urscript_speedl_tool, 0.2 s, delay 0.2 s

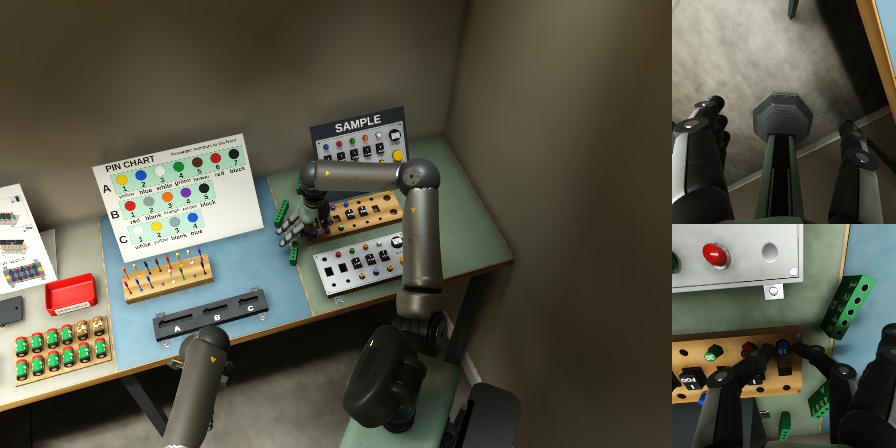R -67 1492 1072, -3 100 -1, -95 -3 -31, 20, tips 0 -20 145, 23 102 129, 0 18 146, -23 101 131. L -290 1438 556, 0 100 0, 38 0 93, 126, tips 0 76 145, 23 -74 147, 0 -74 147, -23 -74 147. Base. Camera 2385, 0 80 59, 100 0 0

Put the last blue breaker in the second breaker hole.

speedl(in_tool([0.002, 0.001, -0.005, 0.00, 0.00, 0.00]), a=5) # right
rq_move(255) # right
set_thumb([0.000, 0.012, 0.000]) # right
set_index([0.000, 0.000, 0.000]) # right
set_middle([0.000, -0.016, 0.000]) # right
set_ring([0.000, 0.000, 0.000]) # right
speedl(in_tool([0.000, 0.000, 0.000, 0.00, 0.00, 0.00]), a=5) # left
rq_move(0) # left
set_thumb([0.000, 0.000, 0.000]) # left
set_index([0.000, 0.000, 0.000]) # left
set_middle([0.000, 0.000, 0.000]) # left
set_ring([0.000, 0.000, 0.000]) # left
set_base([0.000, 0.000, 0.00])
